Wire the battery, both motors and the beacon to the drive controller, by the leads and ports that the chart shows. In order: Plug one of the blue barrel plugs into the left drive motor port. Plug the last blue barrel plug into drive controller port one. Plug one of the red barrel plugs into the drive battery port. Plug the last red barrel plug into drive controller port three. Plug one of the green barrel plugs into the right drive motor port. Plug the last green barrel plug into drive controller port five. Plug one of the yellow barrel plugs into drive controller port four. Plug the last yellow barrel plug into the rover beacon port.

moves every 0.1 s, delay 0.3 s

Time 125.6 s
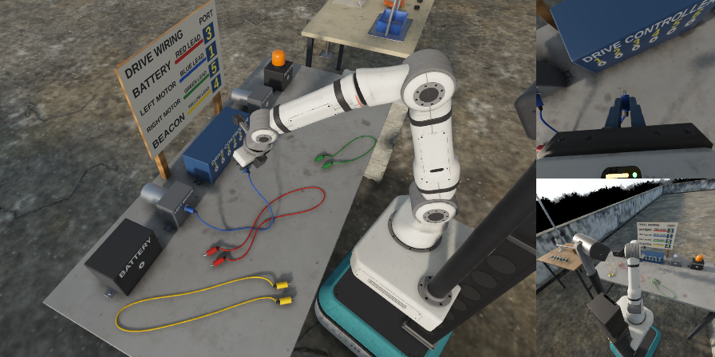C550 R477696421470593522567504574014e578600397

R488511504503489502500
R495505503
R499501501
hold
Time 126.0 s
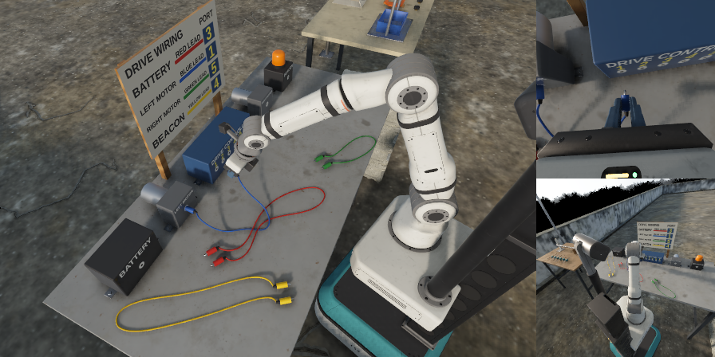C550 R468701421462590519546501589014e571603398

hold
R496500502
R491500505
R488500507
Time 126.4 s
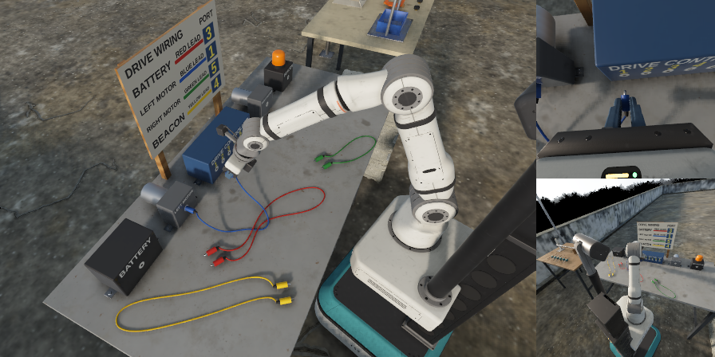C550 R467703422460590519542500591014e570603399

R489500506
R490500505501500501500
R491500504
R492499504
